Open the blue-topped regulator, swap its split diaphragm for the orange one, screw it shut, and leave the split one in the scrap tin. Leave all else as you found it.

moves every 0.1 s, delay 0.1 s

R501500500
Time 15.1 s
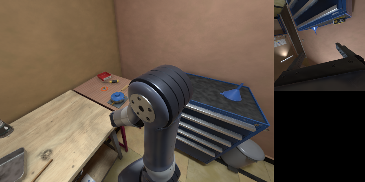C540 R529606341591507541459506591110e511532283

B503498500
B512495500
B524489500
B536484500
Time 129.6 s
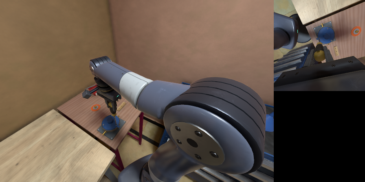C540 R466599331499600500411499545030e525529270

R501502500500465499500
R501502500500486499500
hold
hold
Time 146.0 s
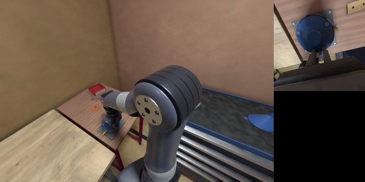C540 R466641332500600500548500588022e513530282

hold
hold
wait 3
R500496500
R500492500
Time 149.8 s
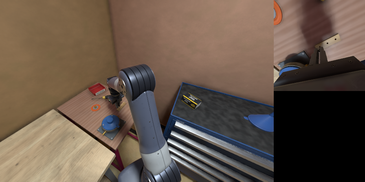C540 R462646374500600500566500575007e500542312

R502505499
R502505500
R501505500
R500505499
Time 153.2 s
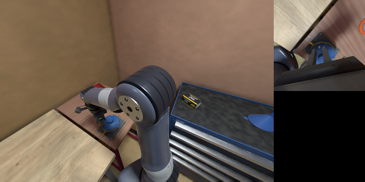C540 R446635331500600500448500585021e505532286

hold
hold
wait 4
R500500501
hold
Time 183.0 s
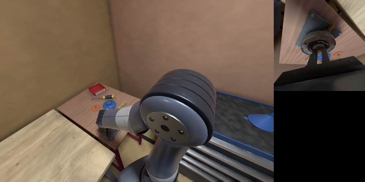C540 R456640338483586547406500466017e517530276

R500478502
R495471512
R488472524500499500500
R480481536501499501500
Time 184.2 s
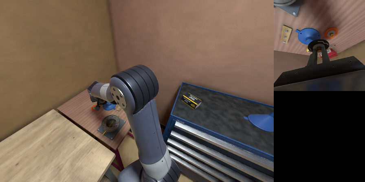C540 R432630379479585549408500461017e499536296

R476502543502499501500
R475503545502499501500
R476503544502498501500
R475502544502498501500
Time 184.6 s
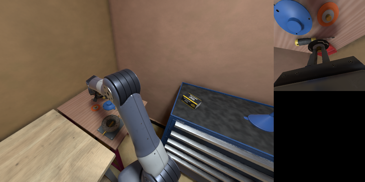C540 R420632398478584550408500460017e488546310

R476502544502499501500
R476502544502499501500
R475503545502498501500
R477503542
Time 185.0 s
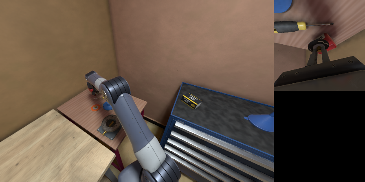C540 R409634417476582551409500458017e479561323

R479504538502499501500
R485507527
R492509515
R497506506
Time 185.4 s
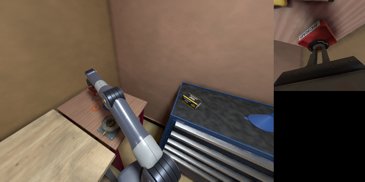C540 R401638431475582552410500456017e472583335

hold
hold
hold
R501499500
hold
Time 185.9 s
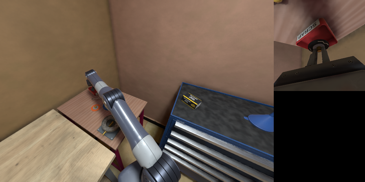C540 R400639432474581552410500456017e471586336

hold
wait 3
R502498498
hold
R501498499
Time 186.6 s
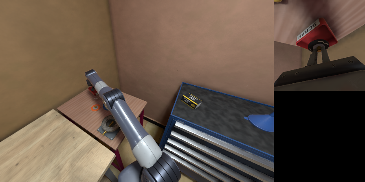C540 R400639432474581552410500456017e471586336

hold
hold
R501501499501503500500
R500505499501506500500
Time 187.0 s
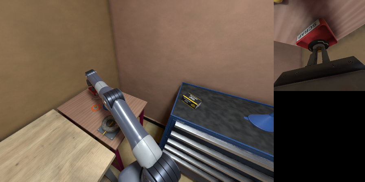C540 R400639432474581552410500456017e471586336

R500510499500506500500
R501515500500506500500
R501516500
R500517499
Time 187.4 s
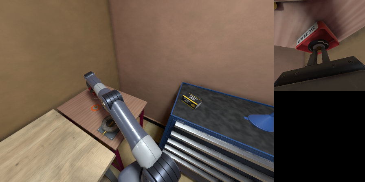C540 R400643432479581555407500464017e469589336

R501514499
R501511499
R502505499
hold
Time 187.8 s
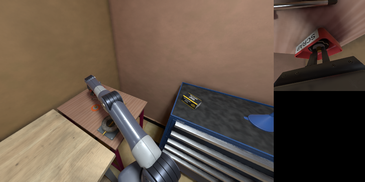C540 R400650432480581555406500465017e468591336

hold
hold
R501499500500500500517
hold
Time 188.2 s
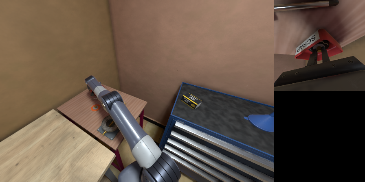C540 R400650432480581555406500465017e468590336

hold
hold
hold
hold
R501489499
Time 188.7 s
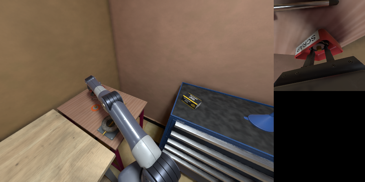C540 R400651432480581555406500465034e468591336

R502478497
R504471486498500500500
R507473473496500499504
R510483460495500499500
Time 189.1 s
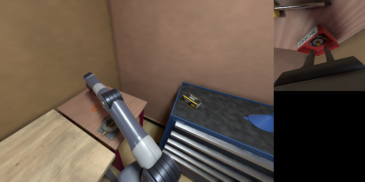C540 R401642428480582554406500465034e469586335

R513496452493500498500
R514504449492500497500
R513506449492500497500
R512507450492500497500
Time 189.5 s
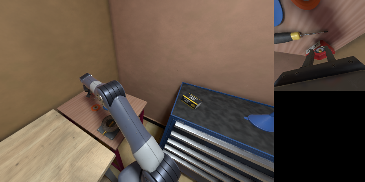C540 R406640408483587546406500465038e474566324

R513507449492500497500
R512507451493500498500
R511506456494501498500
R509504466495501498500
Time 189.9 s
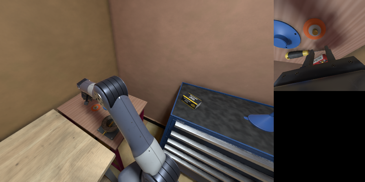C540 R411643387486592536406500465038e477555315

R507503477496500499500
R504501488
hold
hold
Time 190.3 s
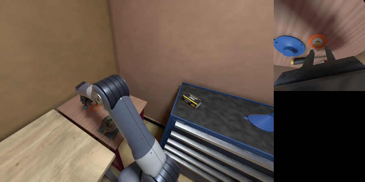C540 R413644378488594533406500466038e479551310

hold
hold
R502507499
R503515498
R503518498
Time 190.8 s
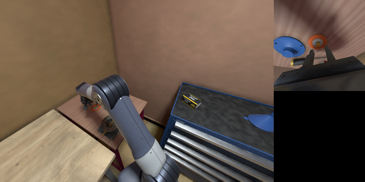C540 R413647378488594532406500466038e479551310

R502514499
R501508500
hold
R501499500500500500500
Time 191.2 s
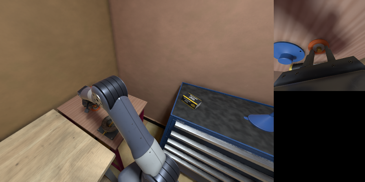C540 R414652378488594532406500466038e478553311

R501499499500500500496
hold
hold
R501499500500500500496
hold
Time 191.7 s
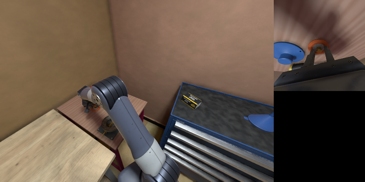C540 R414652378488594532406500466034e477553312

R502499500500500500496
hold
R501499499500500500496
R501499499
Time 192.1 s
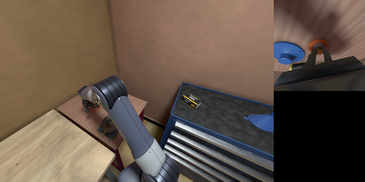C540 R414652378488594532406500466026e478553312

R501499500500500500496
hold
R501499500500500500496
hold
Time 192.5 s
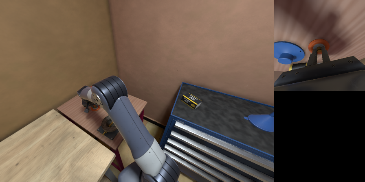C540 R414652378488594532406500466018e477553312

hold
hold
R501499499500500500506
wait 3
R502489500
R503479498
R510471491
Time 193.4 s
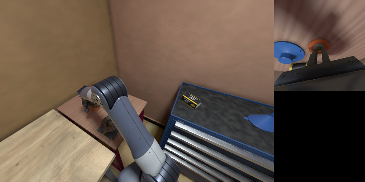C540 R414650378489594532406500466017e478553311

R519468482
R528474473
R533483468
R535489466
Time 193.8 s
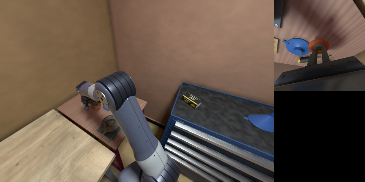C540 R421638371488594532406500466017e487544303

R537491465
R536492465
R535492466
R535492466
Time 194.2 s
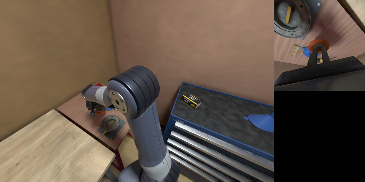C540 R436634357488594533406500466017e500535291

R536493465
R534499467
R530505471
R519512483
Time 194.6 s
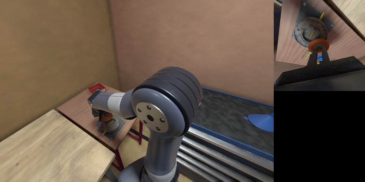C540 R451632342488594533406500466017e515530279

R508515493
R502511499
hold
R500500500
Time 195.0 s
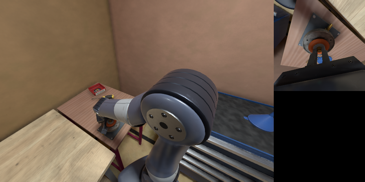C540 R456637337489594532406500466017e517530277

hold
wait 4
R501500501
hold
hold
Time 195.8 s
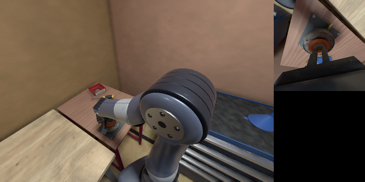C540 R456637338489594532406500466017e517530277

R500500500
hold
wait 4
R501504500
R501508500
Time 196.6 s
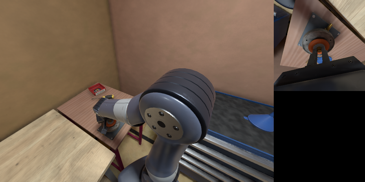C540 R456637338489594532406500466017e516530277

R501509500
R501507500
R501504500
hold
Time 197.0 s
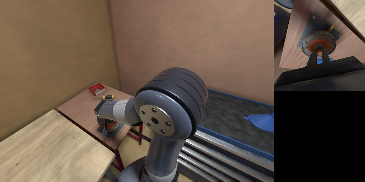C540 R456641338489594532406500466017e514530279

hold
hold
R501499500500500501517
hold
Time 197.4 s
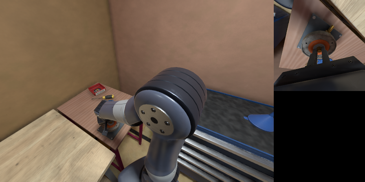C540 R456641338489594532406500466017e514530279

hold
hold
hold
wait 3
R500491500
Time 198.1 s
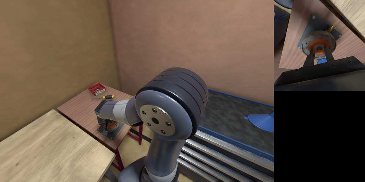C540 R456641338488594532406500466034e515530279

R500482503
R496481516500502500500
R491486531499504499524
R488494541499504499500
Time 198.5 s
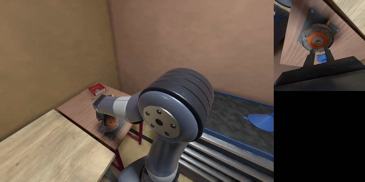C540 R454634342489594532405500468034e516530278

R487500546500504500500
R487504545500505500500
R487505546500505500500
R487505546500504500500
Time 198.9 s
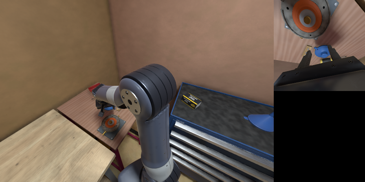C540 R448635362492594532403500474058e506533290

R488505544500504500500
R488506542500505500500
R489508537500505501500
R493510524
